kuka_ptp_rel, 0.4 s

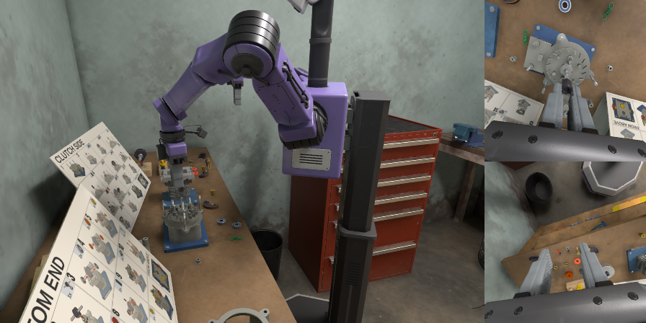R joints 123 73 84 112 -17 -141 73, 420 -330 317, 0 0 -100, -39 92 0, 42. L joints 167 46 9 125 -36 -72 96, 406 299 186, 0 0 -100, -66 76 0, 13. Torso joints 784. Base. Camera 1 1001 534, 27 -90 -34, -96 -28 -1

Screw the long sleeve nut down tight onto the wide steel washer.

R: PTP_REL {A1 -0.14, A2 0.01, A3 0.02, A4 -0.17, A5 -0.14, A6 0.06, A7 -0.23}
L: PTP_REL {A1 -1.29, A2 -0.21, A3 0.07, A4 0.06, A5 -1.13, A6 1.36, A7 0.02}
L: GRIP(0.0)
